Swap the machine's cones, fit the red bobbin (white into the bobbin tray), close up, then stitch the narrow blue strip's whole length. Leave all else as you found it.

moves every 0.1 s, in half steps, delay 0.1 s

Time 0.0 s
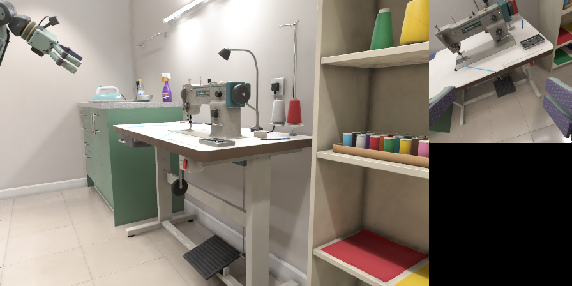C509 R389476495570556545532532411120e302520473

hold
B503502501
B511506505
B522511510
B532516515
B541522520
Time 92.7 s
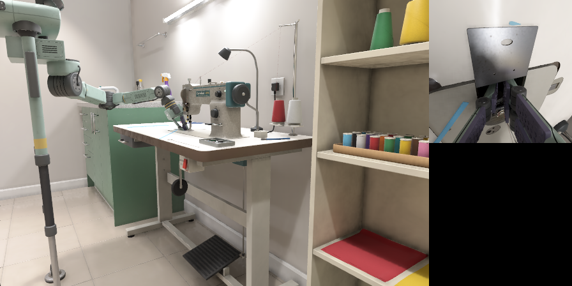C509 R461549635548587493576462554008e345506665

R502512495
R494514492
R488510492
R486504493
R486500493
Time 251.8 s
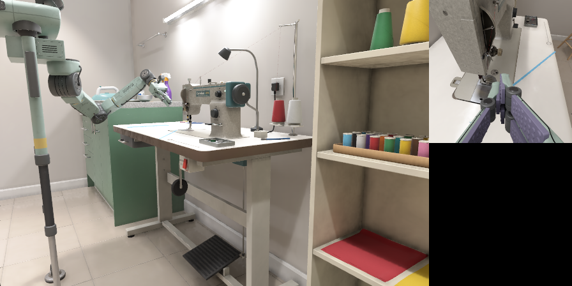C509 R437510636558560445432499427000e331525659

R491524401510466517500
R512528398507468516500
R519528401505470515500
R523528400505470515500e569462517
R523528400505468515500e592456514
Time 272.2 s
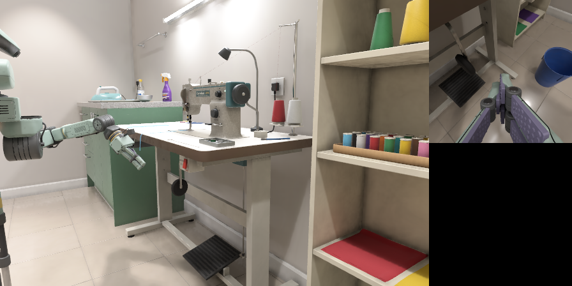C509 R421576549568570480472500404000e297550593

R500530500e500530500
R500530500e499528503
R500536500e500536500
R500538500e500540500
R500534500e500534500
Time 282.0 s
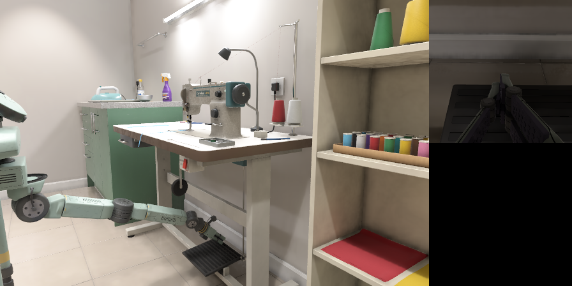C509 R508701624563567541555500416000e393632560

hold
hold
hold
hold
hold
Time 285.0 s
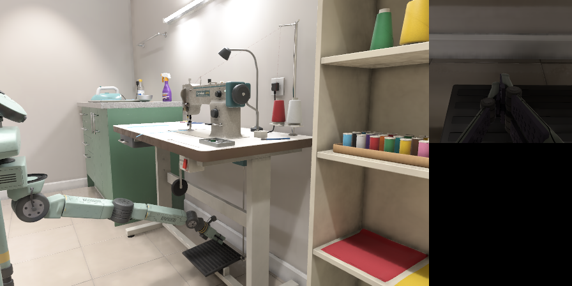C509 R508701624563567541555500416000e393632560

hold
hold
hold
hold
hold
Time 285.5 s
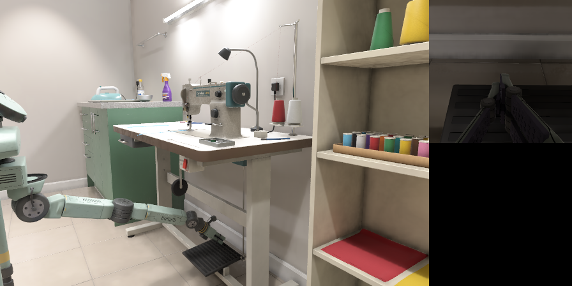C509 R508701624563567541555500416000e393632560

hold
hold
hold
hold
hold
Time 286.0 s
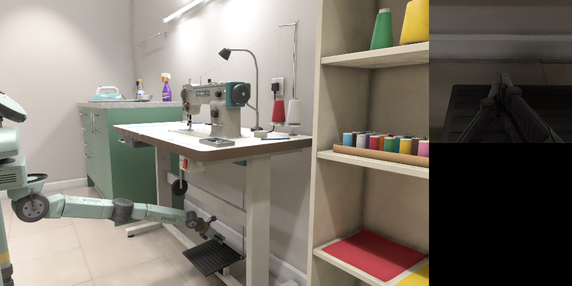C509 R508701624563567541555500416000e393632560

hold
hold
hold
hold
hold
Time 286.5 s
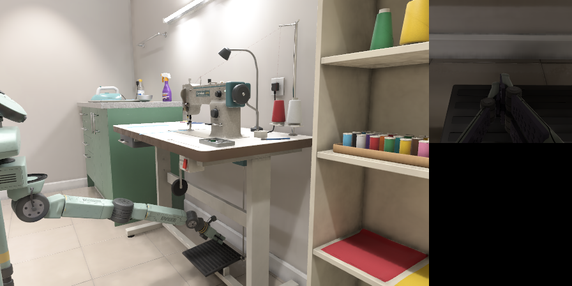C509 R508701624563567541555500416000e393632560

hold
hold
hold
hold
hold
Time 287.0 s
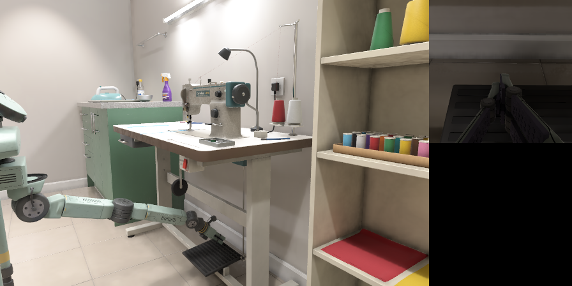C509 R508701624563567541555500416000e393632560

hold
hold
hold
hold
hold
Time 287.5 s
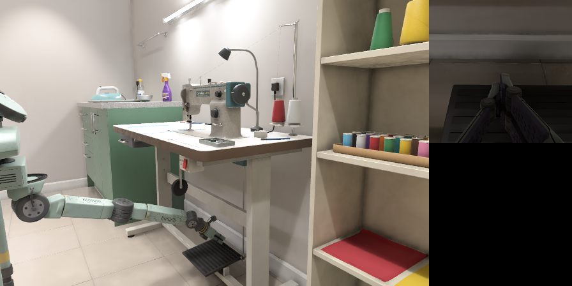C509 R508701624563567541555500416000e393632560

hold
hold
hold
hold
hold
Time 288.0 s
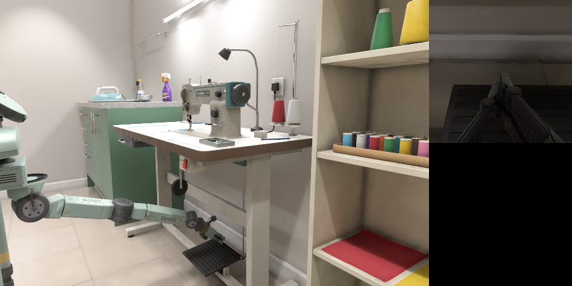C509 R508701624563567541555500416000e393632560

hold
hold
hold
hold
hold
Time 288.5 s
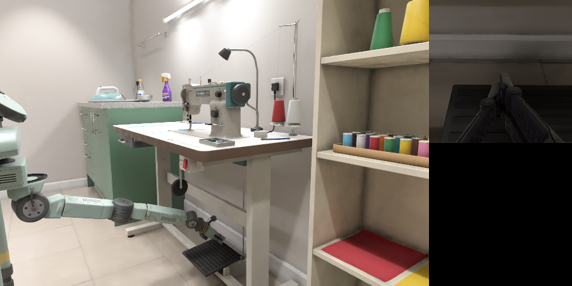C509 R508701624563567541555500416000e393632560

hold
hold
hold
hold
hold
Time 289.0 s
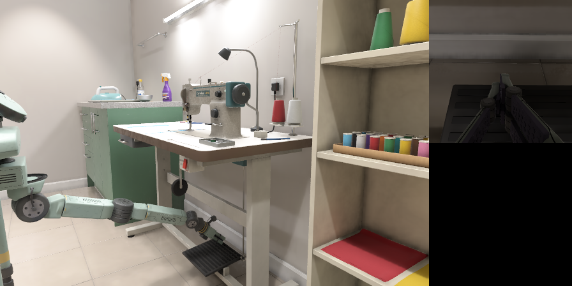C509 R508701624563567541555500416000e393632560

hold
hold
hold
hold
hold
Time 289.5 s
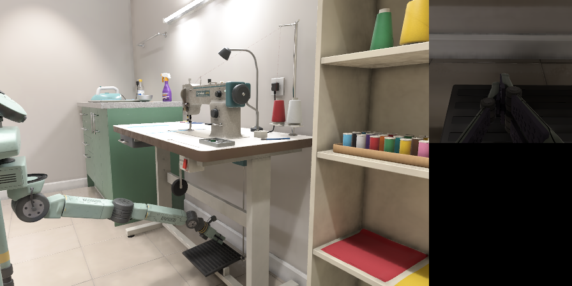C509 R508701624563567541555500416000e393632560

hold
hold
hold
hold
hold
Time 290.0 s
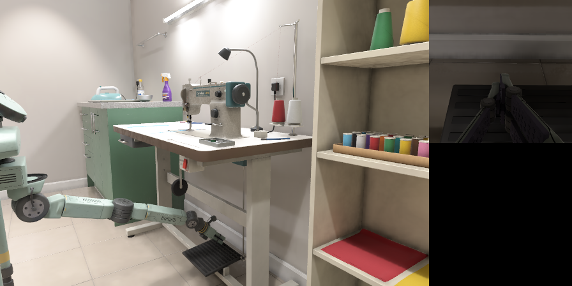C509 R508701624563567541555500416000e393632560

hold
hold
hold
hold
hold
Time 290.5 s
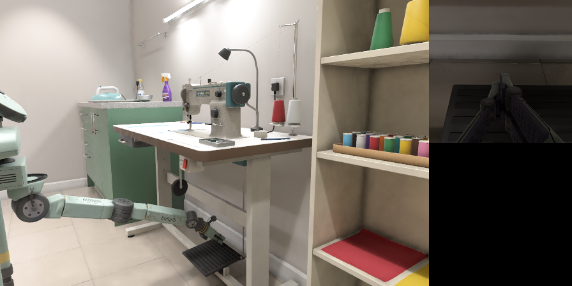C509 R508701624563567541555500416000e393632560

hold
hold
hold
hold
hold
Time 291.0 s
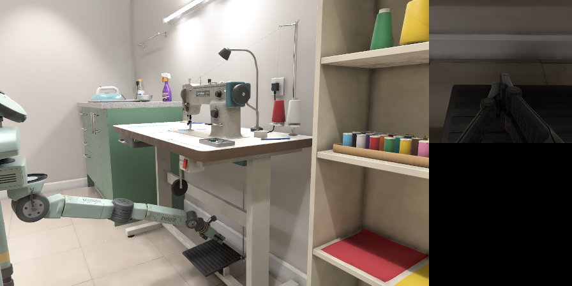C509 R508701624563567541555500416000e393632560

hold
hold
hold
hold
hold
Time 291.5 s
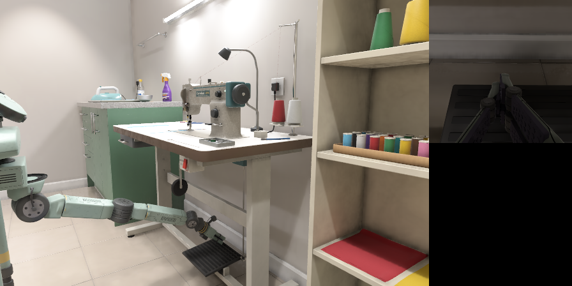C509 R508701624563567541555500416000e393632560

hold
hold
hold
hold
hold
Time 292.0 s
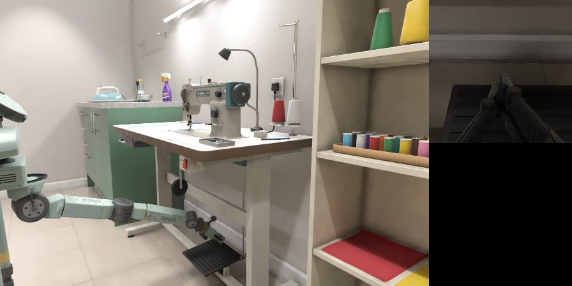C509 R508701624563567541555500416000e393632560

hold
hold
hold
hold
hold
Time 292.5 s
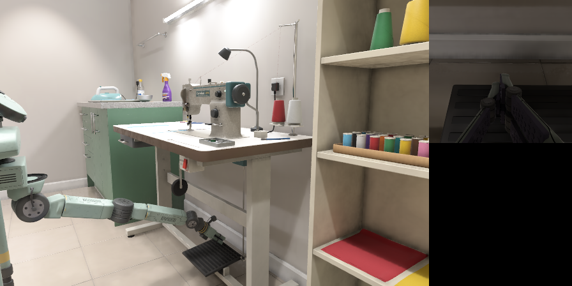C509 R508701624563567541555500416000e393632560

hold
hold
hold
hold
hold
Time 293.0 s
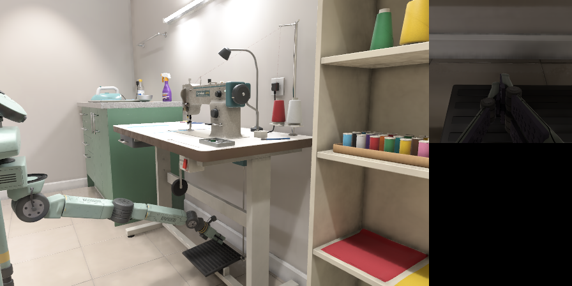C509 R508701624563567541555500416000e393632560

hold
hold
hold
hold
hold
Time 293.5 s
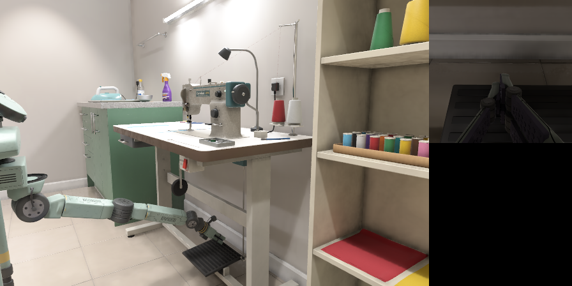C509 R508701624563567541555500416000e393632560

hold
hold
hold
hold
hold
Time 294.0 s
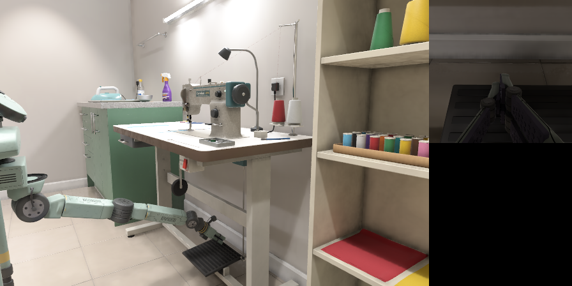C509 R508701624563567541555500416000e393632560

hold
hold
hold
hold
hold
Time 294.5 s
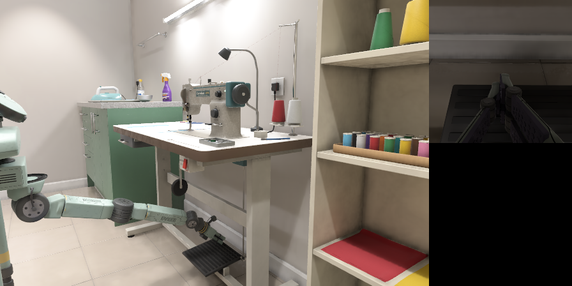C509 R508701624563567541555500416000e393632560

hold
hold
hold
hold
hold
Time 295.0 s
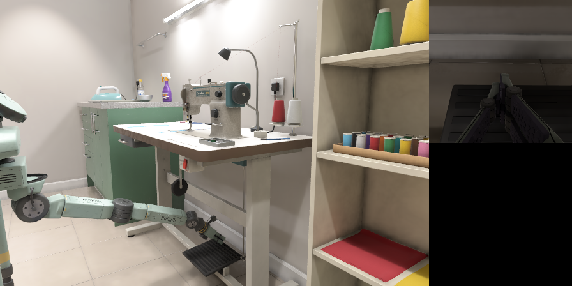C509 R508701624563567541555500416000e393632560

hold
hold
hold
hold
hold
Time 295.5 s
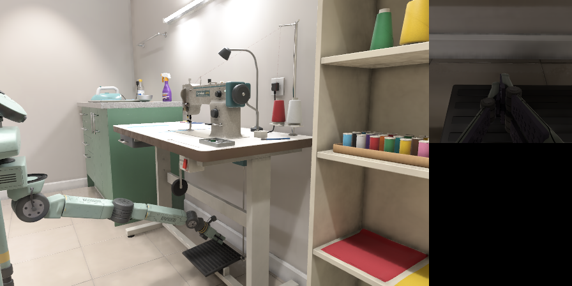C509 R508701624563567541555500416000e393632560

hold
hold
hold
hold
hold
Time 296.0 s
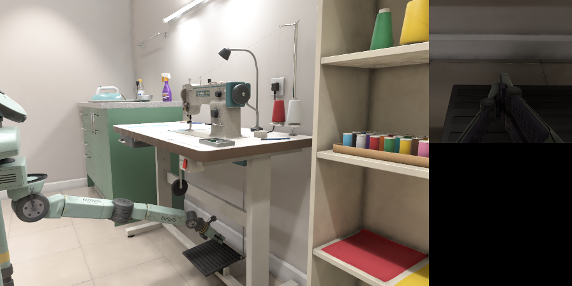C509 R508701624563567541555500416000e393632560

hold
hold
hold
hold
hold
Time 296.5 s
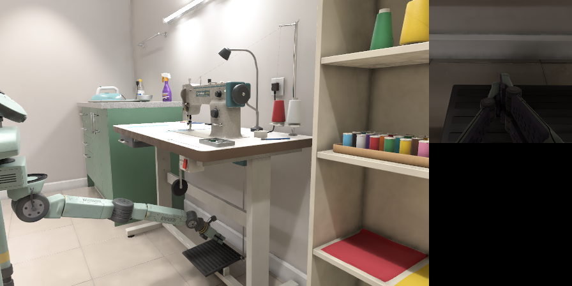C509 R508701624563567541555500416000e393632560

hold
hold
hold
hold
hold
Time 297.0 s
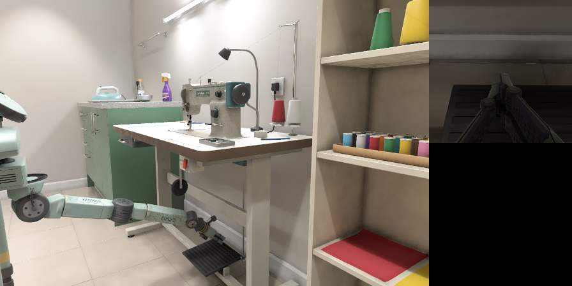C509 R508701624563567541555500416000e393632560

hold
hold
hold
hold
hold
